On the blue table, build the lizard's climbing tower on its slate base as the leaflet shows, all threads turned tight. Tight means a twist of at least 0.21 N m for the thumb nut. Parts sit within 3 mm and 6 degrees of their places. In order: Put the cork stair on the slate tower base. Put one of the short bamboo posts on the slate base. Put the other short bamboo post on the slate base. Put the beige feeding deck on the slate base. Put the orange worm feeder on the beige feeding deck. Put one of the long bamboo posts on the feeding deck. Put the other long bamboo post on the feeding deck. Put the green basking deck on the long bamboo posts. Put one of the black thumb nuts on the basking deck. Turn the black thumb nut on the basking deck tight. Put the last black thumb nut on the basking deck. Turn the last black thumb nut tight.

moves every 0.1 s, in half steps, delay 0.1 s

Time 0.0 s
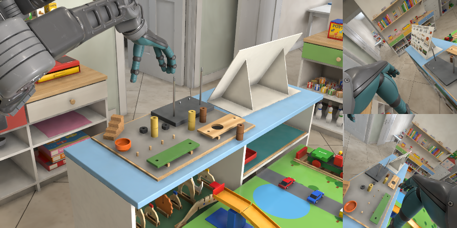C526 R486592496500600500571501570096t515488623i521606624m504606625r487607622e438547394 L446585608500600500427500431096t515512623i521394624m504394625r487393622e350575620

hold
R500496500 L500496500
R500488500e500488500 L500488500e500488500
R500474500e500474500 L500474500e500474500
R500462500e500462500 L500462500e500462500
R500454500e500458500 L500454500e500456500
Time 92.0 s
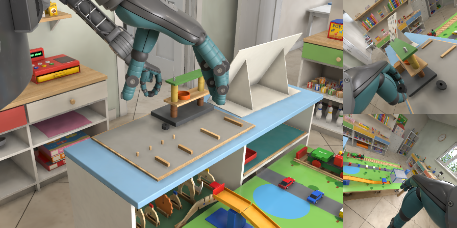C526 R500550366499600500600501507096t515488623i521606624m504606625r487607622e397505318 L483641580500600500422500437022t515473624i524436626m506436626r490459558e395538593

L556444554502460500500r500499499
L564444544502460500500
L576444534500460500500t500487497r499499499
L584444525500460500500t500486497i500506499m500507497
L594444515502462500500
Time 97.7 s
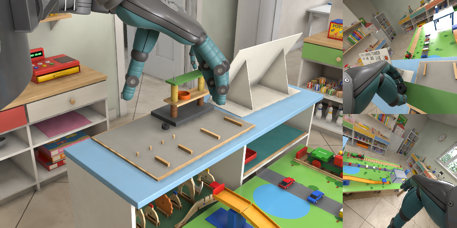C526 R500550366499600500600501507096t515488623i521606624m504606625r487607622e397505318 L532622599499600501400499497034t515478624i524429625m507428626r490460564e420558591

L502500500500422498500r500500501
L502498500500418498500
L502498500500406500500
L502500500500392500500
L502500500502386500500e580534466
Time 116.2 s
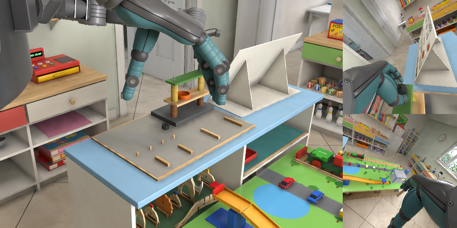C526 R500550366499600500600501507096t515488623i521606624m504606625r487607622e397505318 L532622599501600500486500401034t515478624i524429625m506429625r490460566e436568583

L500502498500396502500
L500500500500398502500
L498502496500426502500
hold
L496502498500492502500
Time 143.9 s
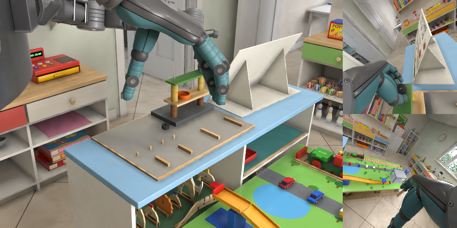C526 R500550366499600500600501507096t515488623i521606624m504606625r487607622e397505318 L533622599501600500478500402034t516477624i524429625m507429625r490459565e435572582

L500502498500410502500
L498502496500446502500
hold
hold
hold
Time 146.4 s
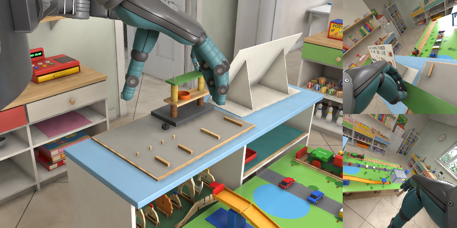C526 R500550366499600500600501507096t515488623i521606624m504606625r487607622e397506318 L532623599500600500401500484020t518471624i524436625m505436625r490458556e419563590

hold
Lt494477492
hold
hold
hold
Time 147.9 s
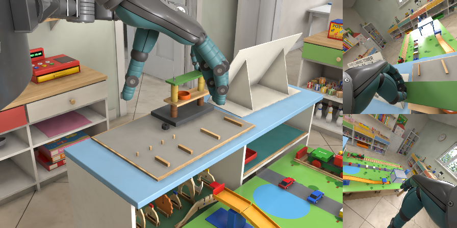C526 R500550366499600500600501507096t515488623i521606624m504606625r487607622e397506318 L532622599500600500403500526020t517471624i524437625m506436625r490457556e423566588

L500498500500556500500
L500500500500554500500
L502500500500536502500t491478492i499510497
L500498500500516502500
hold
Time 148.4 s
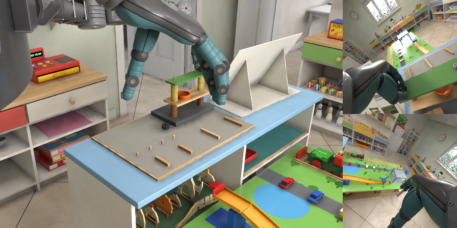C526 R500550366499600500600501507096t515488623i521606624m504606625r487607622e397506318 L532622599500600500420500561020t519472624i524436625m506437625r490457556e432570584

hold
Lt495484495i499507498m500507497
Lt497494498i500502499m500502499
Lt500501500i500499500m500499500
Lt499503500i500497500m500497500
Lt499505500i500495500m500495500
L500500500t497513500i500488500m500487500r500502504
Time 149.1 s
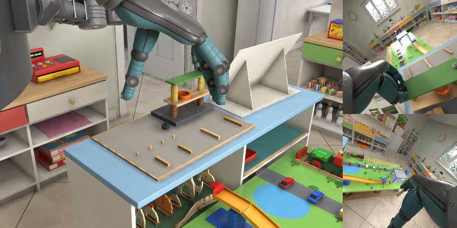C526 R500550366499600500600501507096t515488623i521606624m504606625r487607622e397506318 L532622599500600500421500561024t520473624i524434625m506435625r490457556e433570584

Lt496511500r500503506
Lt496507500i499493500m500492500r500503507
Lt498501500m500498500r500501506
Lt499499500
L500494500r500500503e498488504
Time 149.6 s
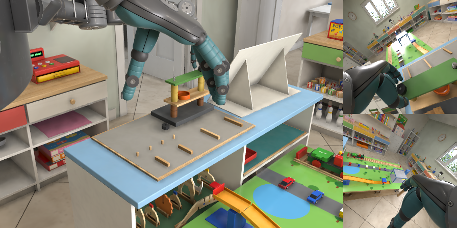C526 R500550366499600500600501507096t515488623i521606624m504606625r487607622e397506318 L532622599500600500421500562048t516485624i524423625m506422625r490460563e433570584

L500462500e494478508
L498430500500496500500
L488430498500484500500
L474452494500470500500
L466478492500464500500
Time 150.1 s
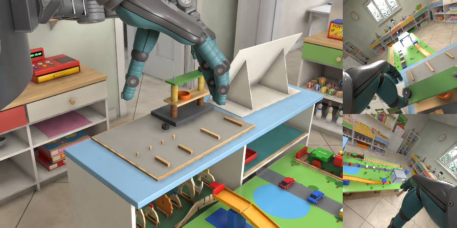C526 R500550366499600500600501507096t515488623i521606624m504606625r487607622e397506318 L532613599500600500420500560047t515484624i523423625m506422625r490460566e429565587

L466494492500462498500
L466504492500462498500
L464508492500462500500
L466508492500460500500
L466506492500460500500
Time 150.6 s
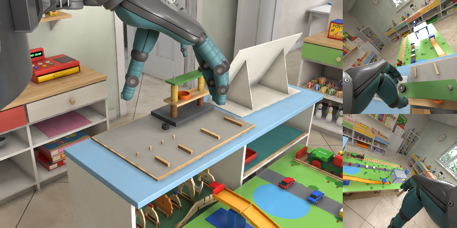C526 R500550366499600500600501507096t515488623i521606624m504606625r487607622e397506318 L522609597500600501404499527047t515484624i523423625m506422625r490460566e411553593

L466506492498462500500
L466508492498462500500
L466508492500460498500
L466508492500460500500
L466506492500462500500
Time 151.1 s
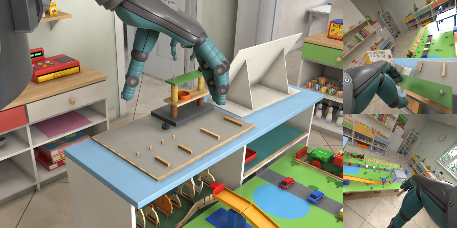C526 R500550366499600500600501507096t515488623i521606624m504606625r487607622e397506318 L513612595500600500400500491047t515484624i523423625m506422625r490460566e402540593

L466506492500460500500
L466506492500460500500
L466508494500460500500
L466508494498460500500
L468506492500460500500
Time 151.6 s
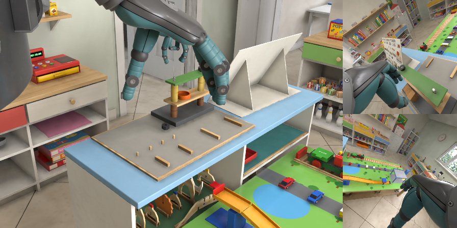C526 R500550366499600500600501507096t515488623i521606624m504606625r487607622e397506318 L505613593499600501408500460047t515484624i523423625m506422625r490460566e397533592

L468508490500462500500
L468508490500462500500
L468510492500460500500
L470510490500460500500
L470512488500460500500
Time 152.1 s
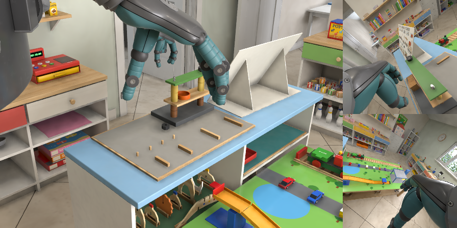C526 R500550366499600500600501507096t515488623i521606624m504606625r487607622e397506318 L496615591500600500428500431047t515484624i523423625m506422625r490460566e396531592

L472512488500462500500
L472514488500462500500
L474514486500462500500
L476514484500460502500
L478516482500460502500
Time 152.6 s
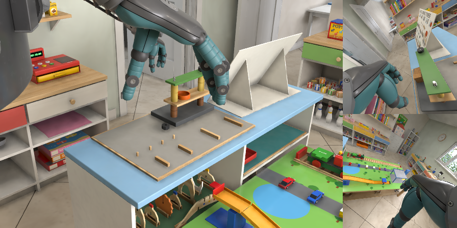C526 R500550366499600500600501507096t515488623i521606624m504606625r487607622e397506318 L488619588500600500460500408047t515484624i523423625m506422625r490460566e398534592

L480518480500462500500
L482520480500462500500
L486524478500460500500
L490526474500460500500
L496530466500462502500
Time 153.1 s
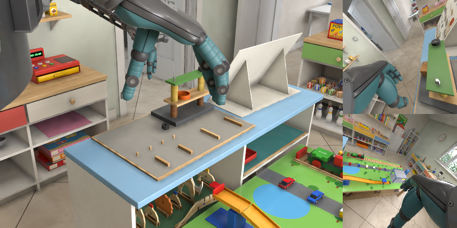C526 R500550366499600500600501507096t515488623i521606624m504606625r487607622e397506318 L483624583500600500495500400047t515484624i523423625m506422625r490460566e403544593

L506536460500462502500
L524548448500462500500
L538558438500464500500
L548564430500468500500e578604456
L554566430500472500500
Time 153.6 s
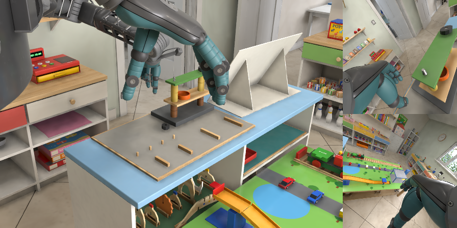C526 R500550366499600500600501507096t515488623i521606624m504606625r487607622e397505318 L485633573500600499527500404047t515484624i523423625m506422625r490460566e417567589

L550568438500476500500
L538568450500482500500
L520544472502490500500
hold
L502500502500500498500
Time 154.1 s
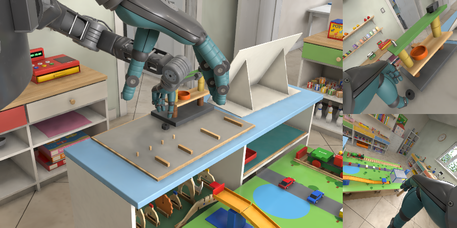C526 R500550366499600500600501507096t515488623i521606624m504606625r487607622e397505318 L497650556499600500548500412047t515484624i523423625m506422625r490460566e432586576

hold
hold
L500518500t500499500
L500538502t500494500i500502500m500502500r500500499
L498548500500498500500t500499500i501500500m501500500r501500500
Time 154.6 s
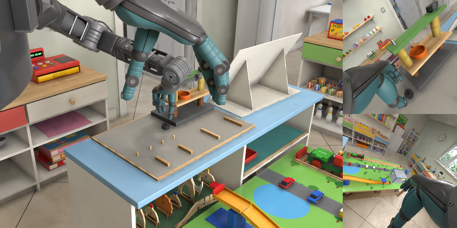C526 R500550366499600500600501507096t515488623i521606624m504606625r487607622e397506318 L498652557500600500548500412046t515484624i523423625m506422625r490460566e432586576

L498546500t500494500i500503500m500503500r500500499
L500538500t500501500i500501500m500501500r500500501
L500528500
L500516500
hold
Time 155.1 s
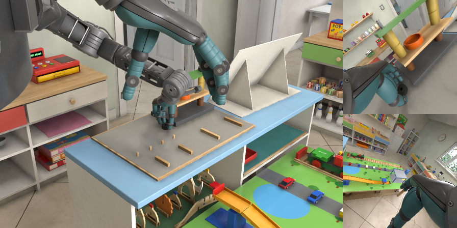C526 R500550366499600500600501507096t515488623i521606624m504606625r487607622e397506318 L498662557500600500548500413041t515480625i524425625m506425625r490460566e432590573

L500500500
hold
Lt500495500i500505500m500505500
hold
Li500505500m500505500
Lt500495500i500505500m500505500
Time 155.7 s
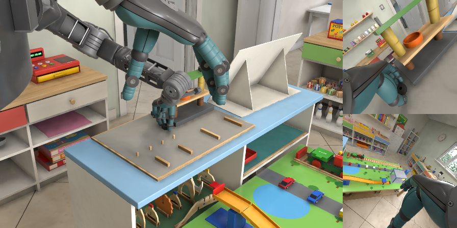C526 R500550366499600500600501507096t515488623i521606624m504606625r487607622e397506318 L497663557500600500548500413035t515478625i524428625m506428625r490460567e432591573

Li500505500m500505500
Lt500495500i500505500m500505500
Lt500495500i500505500m500505500
Lt499500500i500501500m500502500
Lt500494498i500502499m500502499r500500499
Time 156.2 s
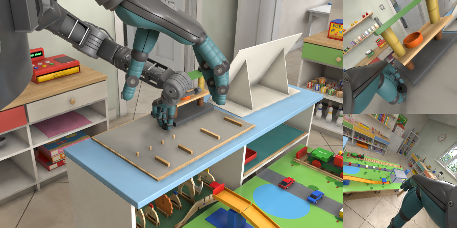C526 R500550366499600500600501507096t515488623i521606624m504606625r487607622e397506318 L497663557500600500548500413025t515474625i524434626m506434626r490460567e432591573

Lt501488497i499504499m500504498r500500497
L500494500t502484495i499506498m500506497
L500462500t501486496i499507498r500500497e500480514
L498428504t501486496i499508497m500508497r500500497
L488406514i499508498r500500497
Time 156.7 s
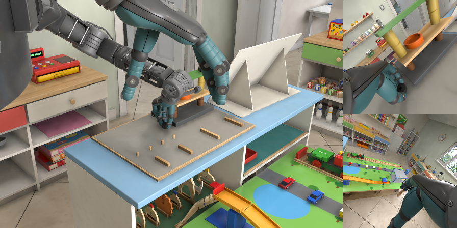C526 R500550366499600500600501507096t515488623i521606624m504606625r487607622e397506318 L497660556500600499548499413022t516471624i524435625m506434625r490460564e432589574

L476404522498500500500r500500497e480434546
L468402530e480410552
L470402538r500499497e478402548
L484404534e486412534
L502408530e496418524
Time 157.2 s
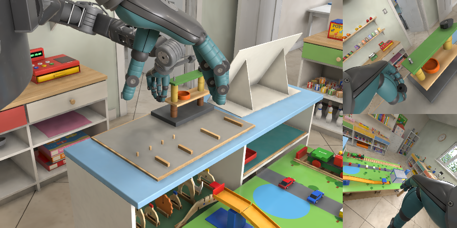C526 R500550366499600500600501507096t515488623i521606624m504606625r487607622e397506318 L492637562501600499548499412022t516472624i524435625m506435625r490460560e427571586

L520414526r500499498e508426514
L530422524e516436506
L536426520e524438500
L546424520r500499499e530438496
L552426522e536442492
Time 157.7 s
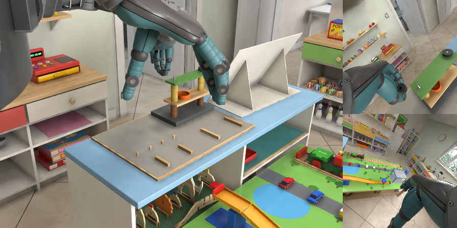C526 R500550366499600500600501507096t515488623i521606624m504606625r487607622e397506318 L495615569500600499548499412022t516472624i524435625m506435625r490458556e429552589

L544478516e532468490
L528540510e526500490
L510562504e516512494
L504542502
L502518502
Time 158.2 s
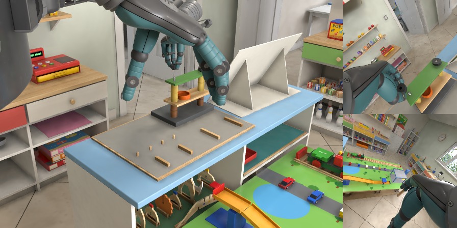C526 R500550366499600500600501508096t515488623i521606624m504606625r487607622e397506318 L505612573500600499548499412022t516472624i524435625m506435625r490457556e436546586

hold
hold
hold
L500512500
L498524500
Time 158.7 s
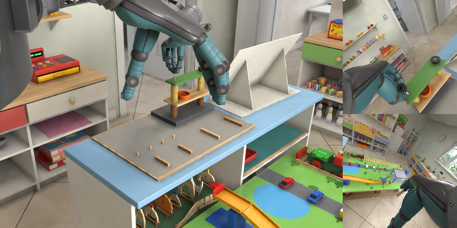C526 R500550366499600500600501507096t515488623i521606624m504606625r487607622e397506318 L505614573500600499548499412022t516472624i524435625m506435625r490457556e437546586

L498532500
L500530500502502500500
L500520500
L500508500500500500500
hold
